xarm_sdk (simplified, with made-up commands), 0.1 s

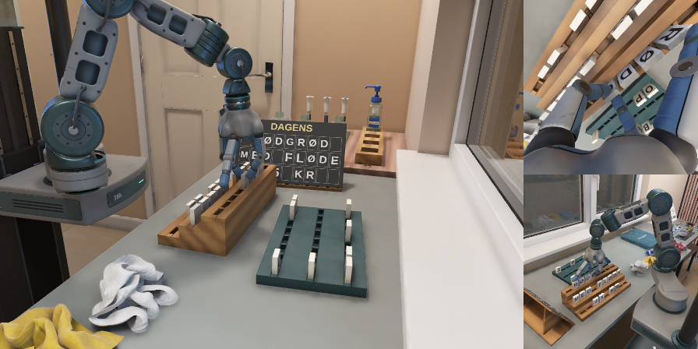R 468 89 127, 9 0 -100, 99 -9 9, 6, tips 0 -12 157, 126 0 136, 0 13 158, -126 0 136. Base. Camera 718 -806 449, -21 92 -33, 97 23 1
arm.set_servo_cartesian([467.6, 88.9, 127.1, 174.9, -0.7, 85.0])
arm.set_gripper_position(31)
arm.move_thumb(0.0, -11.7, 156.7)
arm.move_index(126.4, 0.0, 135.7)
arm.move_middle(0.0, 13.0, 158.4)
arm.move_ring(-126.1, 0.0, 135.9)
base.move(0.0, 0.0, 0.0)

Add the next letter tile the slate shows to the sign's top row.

arm.set_servo_cartesian([467.4, 88.9, 126.8, 174.9, -0.7, 85.0])
arm.set_gripper_position(0)
arm.move_thumb(0.0, -5.5, 153.4)
arm.move_index(126.4, 0.0, 135.6)
arm.move_middle(0.0, 3.3, 153.9)
arm.move_ring(-126.2, 0.0, 135.9)
